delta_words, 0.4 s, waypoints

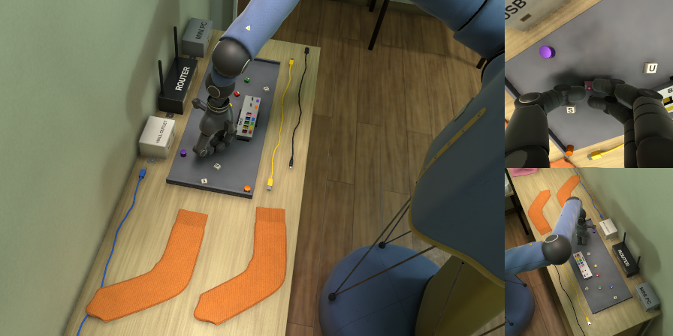R -30 1073 905, -5 100 1, 65 3 76, 5, tips 0 -16 159, 15 14 161, -15 9 159. Camera 1098, 6 79 62, 100 -8 0

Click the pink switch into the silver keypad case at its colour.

R right 48 up 27 away 66 tipnear 3 cw 29 tipleft 8 close 5t500503498i500496498m500500501
